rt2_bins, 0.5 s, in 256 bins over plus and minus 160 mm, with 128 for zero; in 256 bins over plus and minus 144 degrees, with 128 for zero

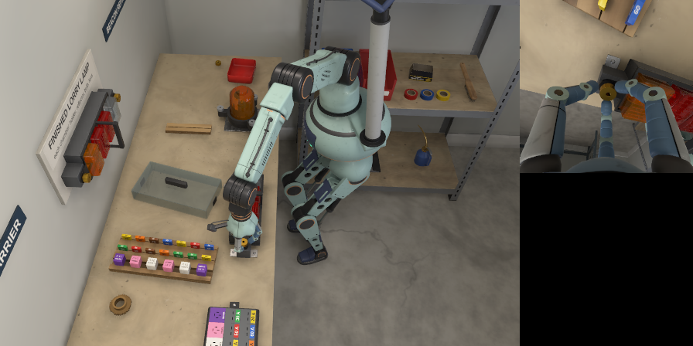R 415 483 74, -1 -1 -100, -45 -90 1, 29, tips 0 -22 146, 19 12 146, -20 12 147. Base. Camera 539 1276 1323, -14 -64 -76, -98 22 0

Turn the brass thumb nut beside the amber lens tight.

0 128 127 131 128 128 154 200 128 128 128 129 128 128 128 128 128 128 128 128
